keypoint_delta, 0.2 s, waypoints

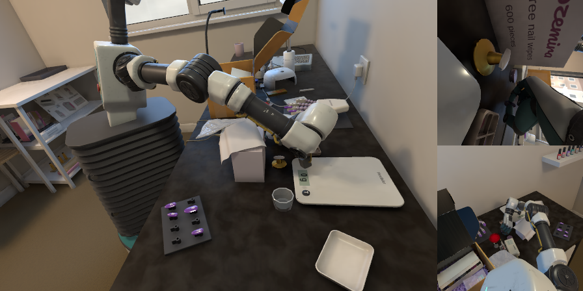R 145 435 662, 26 67 69, -93 -2 37, 1, tips 17 34 106, 19 57 108, 7 45 65, -10 42 58, -22 42 52. Base. Camera 1195, -9 55 83, 99 16 0

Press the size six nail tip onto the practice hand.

R499500498494501500503501497t501505498i501496498m500500500r500500500l500500500 B500500500
